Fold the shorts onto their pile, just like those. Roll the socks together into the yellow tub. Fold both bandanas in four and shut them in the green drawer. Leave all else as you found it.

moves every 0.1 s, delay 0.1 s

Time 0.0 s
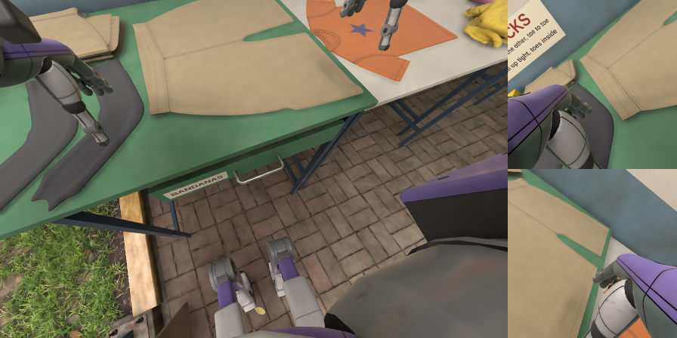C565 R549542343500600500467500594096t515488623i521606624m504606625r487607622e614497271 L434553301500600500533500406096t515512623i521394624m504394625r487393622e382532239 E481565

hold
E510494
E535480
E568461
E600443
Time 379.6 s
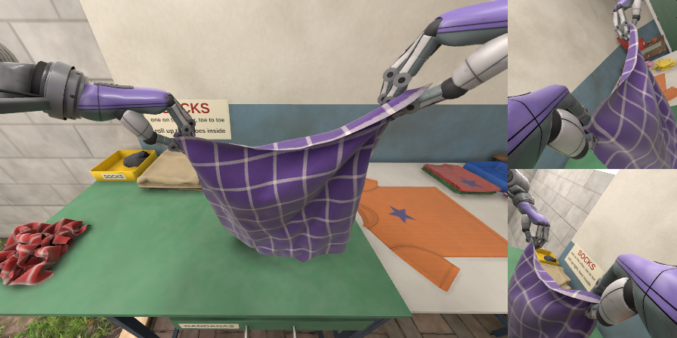C535 R544515305472591532440458568000t513545623i521552626m504551625r487547622e621525238 L466534315533592519422538450000t513450620i521445625m504445625r487450621e377522250 E500535

R500500497 L491478491501493499500
R499499497499498500500 L491480488501493499500
R499500497499498500500 L493481485500492499500
R500500497500498499500 L494481483500492499500
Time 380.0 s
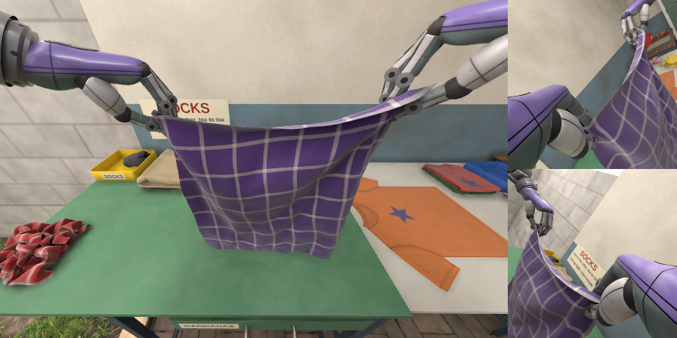C535 R544515304472591530438458567000t513545623i521552626m504551625r487547622e621525238 L462524312531592524427539444000t513450620i521445625m504445625r487450621e376520246 E500535

R500500497500498499500 L495481481501493500500
R500500497 L495484481501493500500
R500500498 L497490488
hold
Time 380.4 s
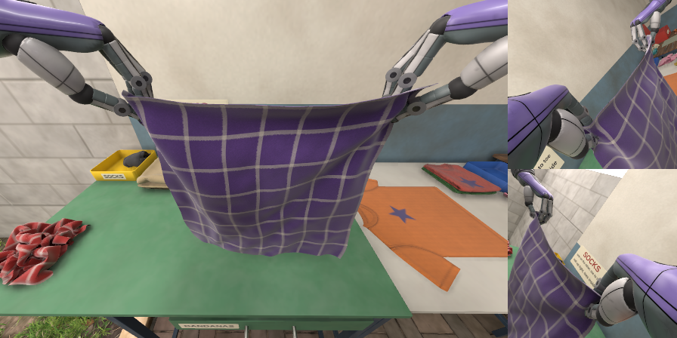C535 R543515303472591529436459565000t513545623i521552626m504551625r487547622e621525238 L459516304529591529434541437000t513450620i521445625m504445624r487450621e375519241 E500535

hold
R500500500500499500500
hold
hold
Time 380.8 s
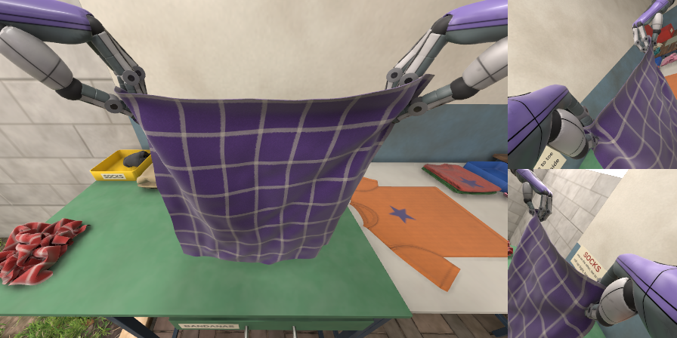C535 R543515303471591529436459565000t513545623i521552626m504551625r487547622e621525238 L459515303529591529435541436000t513450620i521445625m504445624r487450621e374519240 E500535

hold
L500500500
hold
L500500500500499499500
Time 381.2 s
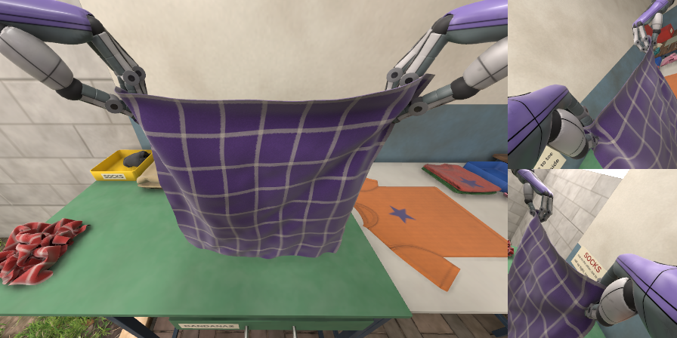C535 R543515302471591529436459565000t513545623i521552626m504551625r487547622e621525238 L459515303529591529434540436000t513450620i521445625m504445624r487450621e374519240 E500535

hold
L500500500500500500500
hold
hold
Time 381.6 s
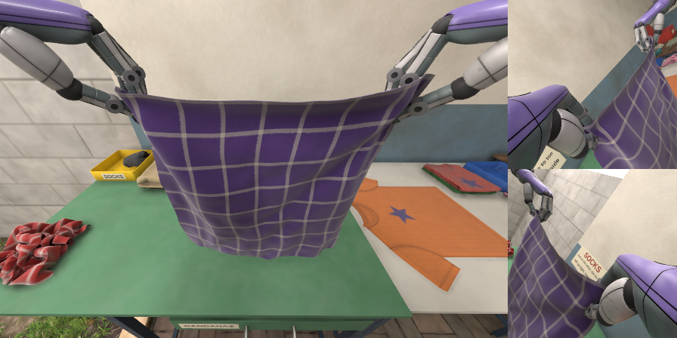C535 R543515302471591529436459565000t513545623i521552626m504551625r487547622e621525238 L459515303529591529435541436000t513450620i521445625m504445624r487450621e374519240 E500535

hold
hold
hold
hold
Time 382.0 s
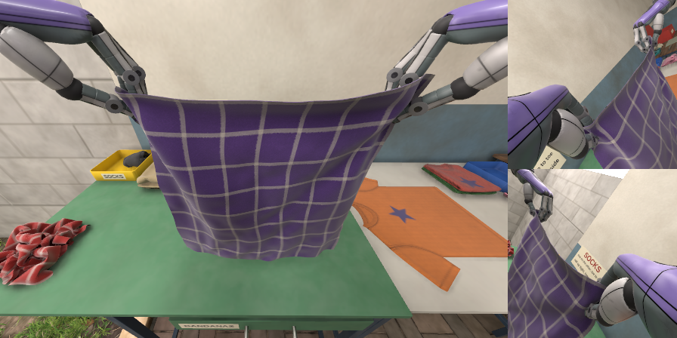C535 R543515302471591529436459565000t513545623i521552626m504551625r487547622e621525238 L459515303529591529435541436000t513450620i521445625m504445624r487450621e374519240 E500535

hold
hold
hold
hold
